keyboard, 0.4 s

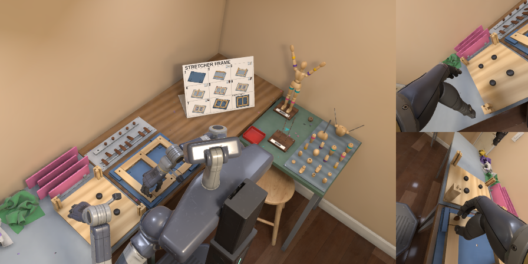R -76 1516 929, -1 100 1, -87 0 -49, 25, tips 15 27 124, 24 67 125, 7 67 125, -10 41 64, -22 39 58. L -305 1368 698, 0 100 0, 76 0 -64, 96, tips 15 12 123, 21 -106 124, 4 -106 125, -13 -107 122, -28 -104 102. Base. Camera 1571, 7 76 65, 100 -9 0

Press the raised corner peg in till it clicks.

R> d4 f12 w7 k1 l1 ring 0 -1 2
